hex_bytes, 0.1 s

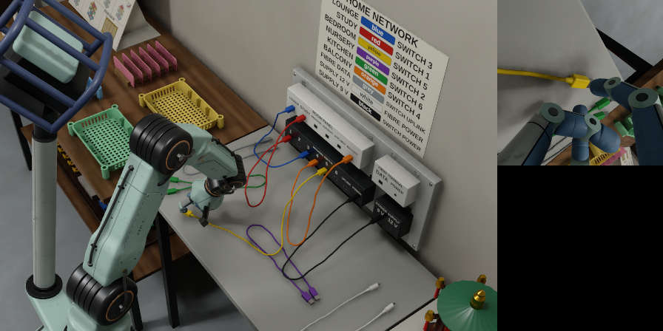R -151 1426 1289, -45 85 28, -71 -53 47, 31, tips 0 28 102, 19 10 147, -18 10 147. Base. Camera 1465, 0 70 72, 100 -1 0

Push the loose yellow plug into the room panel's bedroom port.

7F77C884A800800800C85800800800800800800800800800800800800
